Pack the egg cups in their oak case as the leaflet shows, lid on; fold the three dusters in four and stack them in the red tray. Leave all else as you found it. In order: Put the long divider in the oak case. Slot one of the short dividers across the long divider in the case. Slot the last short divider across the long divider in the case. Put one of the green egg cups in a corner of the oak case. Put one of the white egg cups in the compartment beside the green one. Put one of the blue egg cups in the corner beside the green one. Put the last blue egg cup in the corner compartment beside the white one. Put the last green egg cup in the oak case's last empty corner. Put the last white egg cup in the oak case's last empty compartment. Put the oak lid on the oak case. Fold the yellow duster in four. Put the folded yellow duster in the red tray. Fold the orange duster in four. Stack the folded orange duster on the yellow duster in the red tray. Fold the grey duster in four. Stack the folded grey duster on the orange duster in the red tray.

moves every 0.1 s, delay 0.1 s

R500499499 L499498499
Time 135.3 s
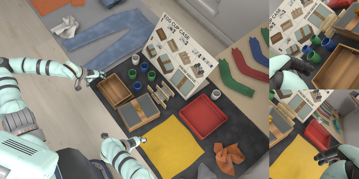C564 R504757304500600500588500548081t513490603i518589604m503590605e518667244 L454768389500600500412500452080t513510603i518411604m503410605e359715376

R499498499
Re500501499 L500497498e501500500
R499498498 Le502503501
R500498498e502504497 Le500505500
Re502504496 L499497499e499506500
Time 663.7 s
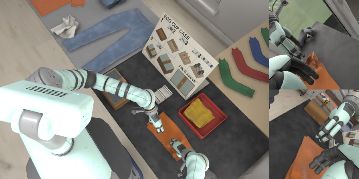C564 R556789305499600503454496589042t513512604i518567605m504567605e545731217 L531789333502600497437503577042t512488604i518433605m503433605e449736377

R499515499e514509498 L499515499e507511514
R498508500e515506497 L499508500e507507515
R499500500e511499499 Le506500511
hold
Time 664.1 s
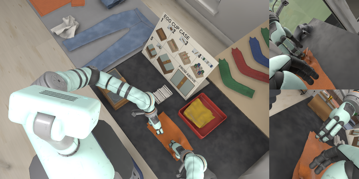C564 R556794304499600503454497589042t513512604i518567605m504567605e550733216 L531794333502600497436503577042t512488604i518433605m503433605e451739382

hold
hold
hold
R499502500 L499502500
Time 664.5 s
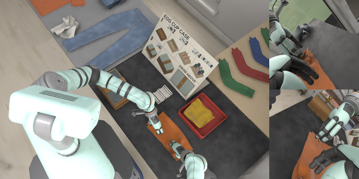C564 R556793304499600503454496589042t513512604i518567605m504567605e551733216 L531793333502600497437503577042t512488604i518433605m503433605e452738383

R499506501 L499505500
R498509501 L499508500
R497510501 L498511500
R497511501 L498511499
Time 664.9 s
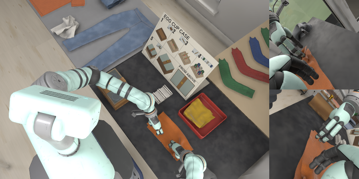C564 R555797305498600503454496589042t513512604i518567605m504567605e550734216 L531796334502600497437504577042t512488604i518433605m503433605e452739382

R497510501 L498511499
R498508501 L499508500
R499505501 L499505500
R499502501
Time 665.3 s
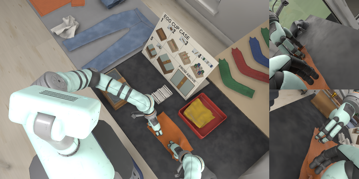C564 R555801305498600503454496589042t513512604i518567605m504567605e548736218 L531801333502600497437503577042t512488604i518433605m503433605e452740380

hold
L499499500
hold
L499499500500501500500
hold
